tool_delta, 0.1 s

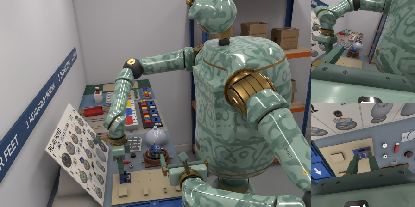R -187 661 961, -1 100 1, -13 -1 99, 29. L 47 510 790, -13 1 99, 99 0 13, 110. Base. Camera 718, -3 37 93, 100 7 0

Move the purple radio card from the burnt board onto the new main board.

R509496516500501500500 L500500500500500500500 B500500500
